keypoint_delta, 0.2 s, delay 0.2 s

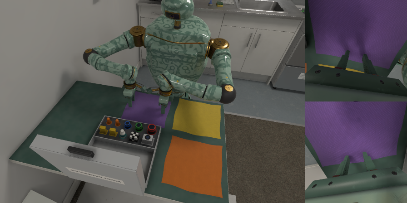R -112 774 813, 0 100 0, -22 0 -98, 41. L 76 777 763, 0 100 0, 23 0 97, 40. Base. Camera 798, 1 69 73, 100 -1 0

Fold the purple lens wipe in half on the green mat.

R500504500 L500503500 B500500500
